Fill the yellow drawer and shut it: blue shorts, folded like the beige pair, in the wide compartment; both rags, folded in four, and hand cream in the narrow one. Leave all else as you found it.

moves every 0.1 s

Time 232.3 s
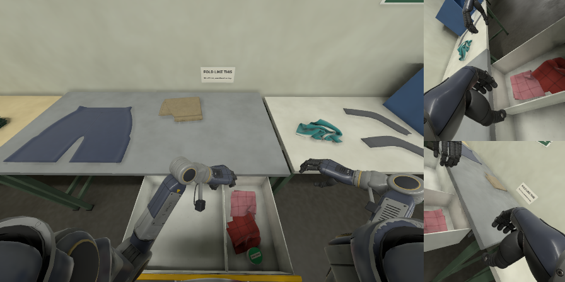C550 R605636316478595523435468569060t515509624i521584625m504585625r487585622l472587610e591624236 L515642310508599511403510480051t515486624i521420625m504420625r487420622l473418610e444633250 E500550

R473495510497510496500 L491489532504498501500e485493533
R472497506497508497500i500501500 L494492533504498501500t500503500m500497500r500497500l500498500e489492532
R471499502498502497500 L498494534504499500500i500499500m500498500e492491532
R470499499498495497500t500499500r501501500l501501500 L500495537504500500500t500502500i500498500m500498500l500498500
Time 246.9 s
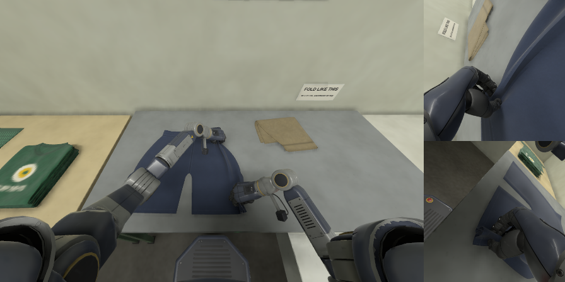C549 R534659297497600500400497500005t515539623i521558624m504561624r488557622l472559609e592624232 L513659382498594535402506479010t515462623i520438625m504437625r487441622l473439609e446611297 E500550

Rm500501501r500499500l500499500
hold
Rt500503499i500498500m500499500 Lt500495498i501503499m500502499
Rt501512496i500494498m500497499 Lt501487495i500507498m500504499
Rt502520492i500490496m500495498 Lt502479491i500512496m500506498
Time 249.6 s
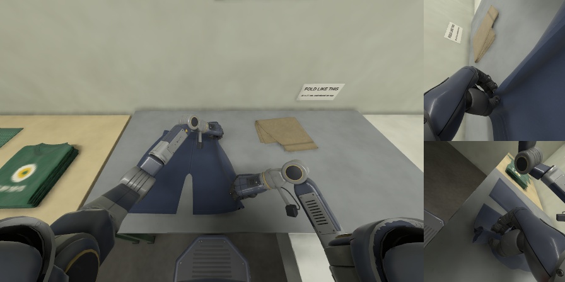C550 R530640296485599500401485500000t515543622i521558625m504557624r488553622l473555609e594623236 L509648381500594534402507482001t516456622i521440625m504440625r487444622l473442609e442610297 E500550

R498495499500500501500l500499500 L498496499
R499498499t502519491 Li499513496
hold
Lt502483492
Lt502482492i499513495m500506498r500501499l500501500
hold
Lr500501500
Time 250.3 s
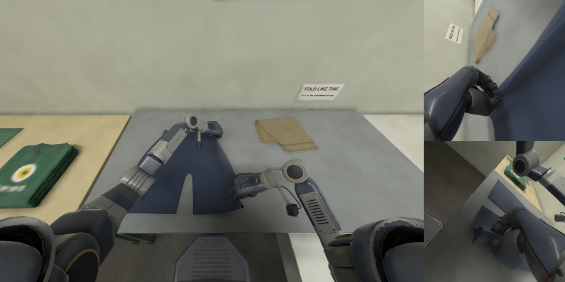C550 R530639296484599500401484500000t515543622i521558625m504557624r488553622l473554609e594623236 L508647381501594534402507483001t516456622i521441625m504440625r487445622l473443609e442610297 E500550

Lm500507497
hold
R497495499500500501500 L498496499
R493489499500500503500 L497493499501501499500
R488483499500500504500 L495489499
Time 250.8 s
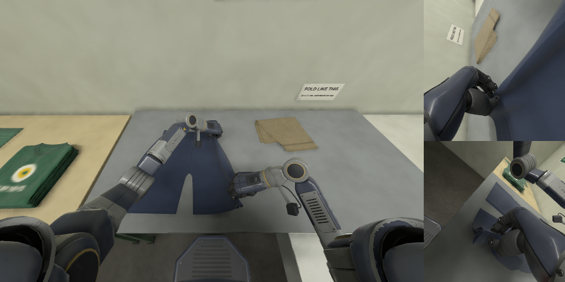C550 R528636296481598500402481500000t515543622i521558625m504557624r488553622l473554609e593623237 L508646381502594535402508484000t516456622i521441625m504441625r487445622l473443609e441610297 E500550

R484478499500500505500 L493487499501501498500
R482476498500500506500 L492485499501502498500
R481476498500500506500 L492486499500502498500
R480477499500500506500 L492486499500501498500
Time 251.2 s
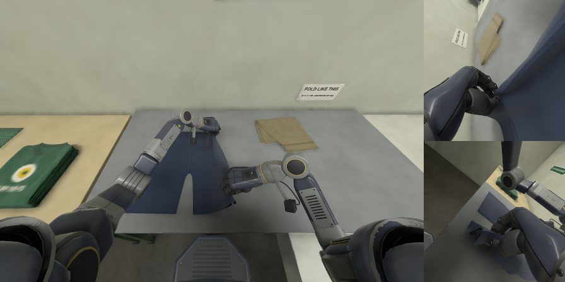C550 R520625296473596499404473500000t515543622i521558625m504557624r488553622l473554609e592624243 L505640381505593535402511486000t516456622i521441625m504441625r487445622l473443609e439609297 E500550

R480479499500500506500 L492487498501501498500
R479481499500500505500 L491489498501502498500
R478482499500500505500 L491490499500502498500
R477483499500500505500 L491490499
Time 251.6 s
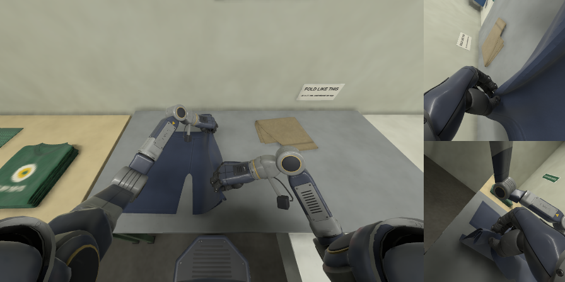C550 R510617296466594499406466500000t515543622i521558625m504557624r488553622l473554609e591624251 L501635381509593536402514488000t516456622i521441625m504441625r487445622l473443609e437609296 E500550

R477484499501501504500 L490491499500501499500
R476485498501501503500 L490491499
R474485498500500503500 L490491499501501499500
R473486499500500503500 L489492499500501499500
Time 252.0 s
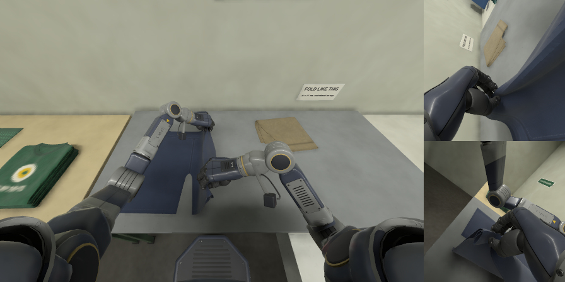C550 R499611296462592500408462500000t515543622i521558625m504557624r488553622l473554609e590622261 L497631381511593536402516490000t516456622i521441625m504441625r487445622l473443609e434608296 E500550

R473487499500500503500 L489493499500501499500
R474489499501500503500 L490494499500501499500
R476490498501500503500 L490494499500501499500
R481492498 L492495499
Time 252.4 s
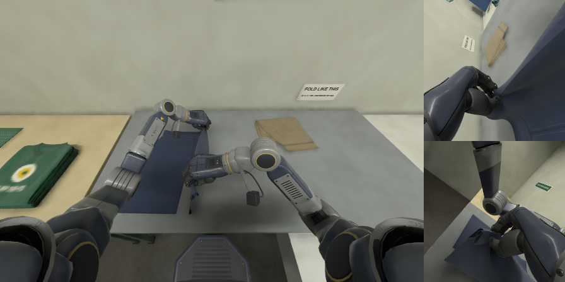C550 R488606296459591500409459500000t515543622i521558625m504557624r488553622l473554609e587620272 L493629381513593536402517491000t516456622i521441625m504441625r487445622l473443609e432608296 E500550

R486495498500500502500 L495497499
R492497499 L497498499
hold
hold
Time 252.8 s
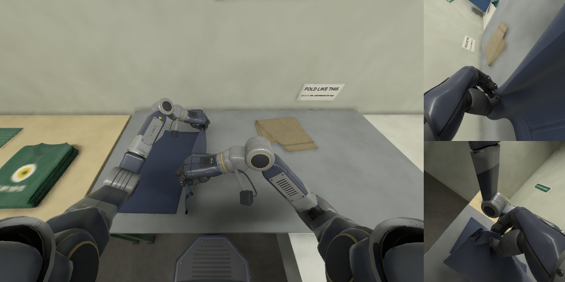C550 R485605296458591500409458500000t515543622i521558625m504557624r488553622l473554609e585619275 L491629381513593536402517491000t516456622i521441625m504441625r487445622l473443609e432608296 E500550

hold
hold
hold
R501500498 L501500499
hold
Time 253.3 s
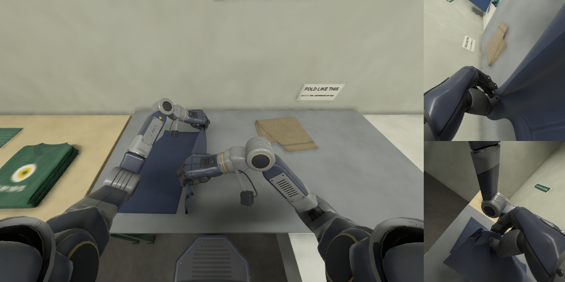C550 R486605296457590500410457500000t515543622i521558625m504557624r488553622l473554609e585619275 L492629381513593536402517491000t516456622i521441625m504441625r487445622l473443609e432608296 E500550

hold
R500499499
hold
hold
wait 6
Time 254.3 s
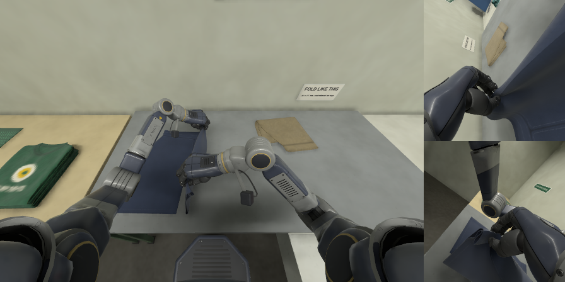C550 R486605296457590500410457500000t515543622i521558625m504557624r488553622l473554609e585619275 L492629381513593536402517491000t516456622i521441625m504441625r487445622l473443609e432608296 E500550

B500504500
B500515500
L499499499501500499500 B500530500
B499540500
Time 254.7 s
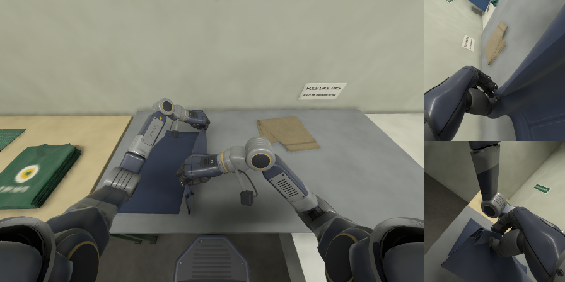C550 R485605296457590500410457500000t515543622i521558625m504557624r488553622l473554609e581619275 L491629381512593536402516491000t516456622i521441625m504441625r487445622l473443609e427608296 E500550

L492500499500500499500 B499541501
B500532501
B500517500
hold
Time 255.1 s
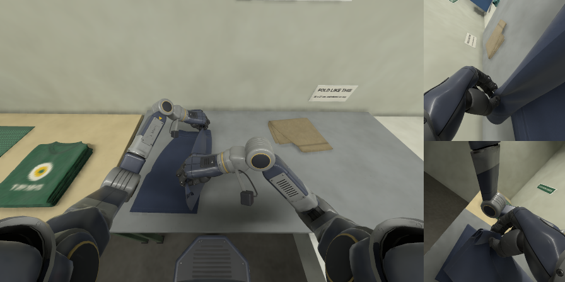C550 R487606296458591500409458500000t515543622i521558625m504557624r488553622l473554609e589619275 L493629381514592536402518491000t516456622i521441625m504441625r487445622l473443609e436608296 E500550

hold
hold
hold
R494500498500500499500
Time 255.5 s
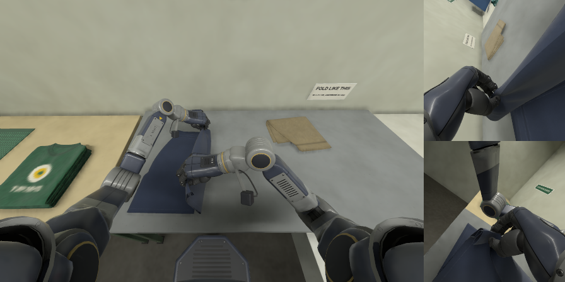C550 R485605296457590500410457500000t515543622i521558625m504557624r488553622l473554609e584619275 L491629381513592536402517491000t516456622i521441625m504441625r487445622l473443609e431608296 E500550

hold
hold
hold
hold
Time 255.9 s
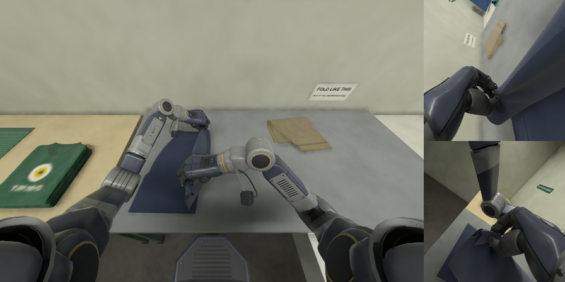C550 R486605296458591500409458500000t515543622i521558625m504557624r488553622l473554609e585619275 L492629381513592536402517491000t516456622i521441625m504441625r487445622l473443609e432608296 E500550

hold
hold
hold
hold
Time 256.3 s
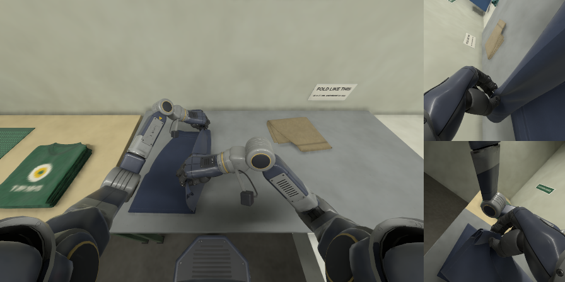C550 R486605296458591500409458500000t515543622i521558625m504557624r488553622l473554609e585619275 L492629381513592536402517491000t516456622i521441625m504441625r487445622l473443609e432608296 E500550

hold
hold
R499500499 L499499499
R496503499500500499500 L497500499
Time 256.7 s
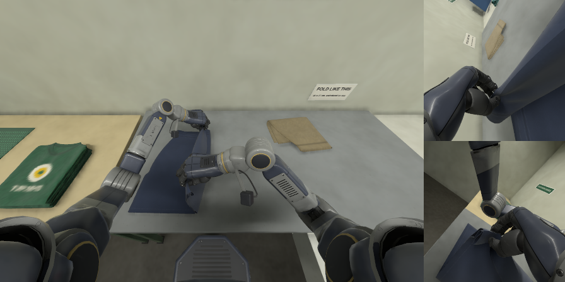C550 R486605296458591500409458500000t515543622i521558625m504557624r488553622l473554609e585619275 L492629381513592536402517491000t516456622i521441625m504441625r487445622l473443609e432608296 E500550

R492508499500500498500 L495500499501501499500
R486512501500500497500 L492502500501502499500
R482515501500500497500 L489503500501502499500
R480516501501500496500 L488503500501503498500
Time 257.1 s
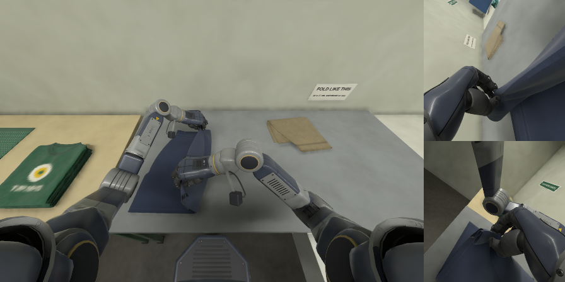C550 R481610297461592500408461500000t515543622i521558625m504557624r488553622l473554609e582619278 L489630381515592536402518493000t516456622i521441625m504441625r487445622l473443609e431608295 E500550

R480516500501500496500 L488503500
R479515500500500496500 L488503500501502499500
R479513500500501496500 L488503499501503498500
R479512500501501495500 L487505499501503498500
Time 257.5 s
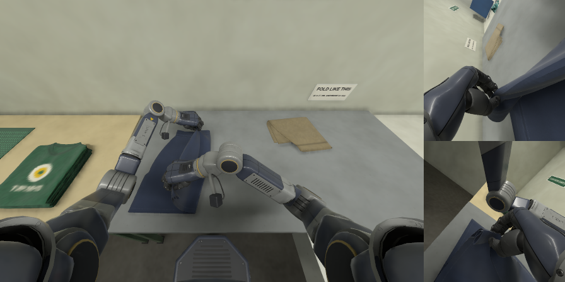C550 R471617297468595500405468500000t515543622i521558625m504557624r488553622l473554609e576617284 L483632382519591537402521498000t516456622i521441625m504441625r487445622l473443609e429608294 E500550

R478512499501500494500 L486506500501502498500
R477511499500500494500 L486506499501502497500
R477511499500500495500 L487506499501502498500
R478510499501500495500 L488506499501502498500
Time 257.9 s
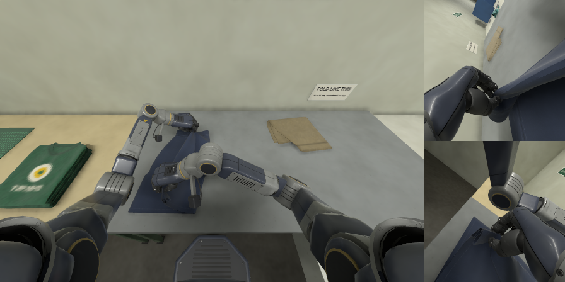C550 R462623297476597500403476500000t515543622i521558625m504557624r488553622l473554609e568614291 L477635382524590538403525501000t516456622i521441625m504441625r487445622l473443609e428609293 E500550

R481508498500500495500 L489505499501502498500
R485505498500500497500i499486495 L491504499
R490503499501500498500 L494502499501501499500
R495501499 L498501499
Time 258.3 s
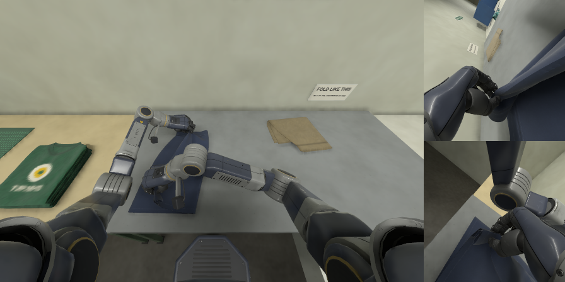C550 R455626297482598500402482500000t515543622i521558625m504557624r488553622l473554609e561610295 L474637382526589538404527503000t516456622i521441625m504441625r487445622l473443609e427609292 E500550

Re500497503
hold
hold
R501500498r500499500
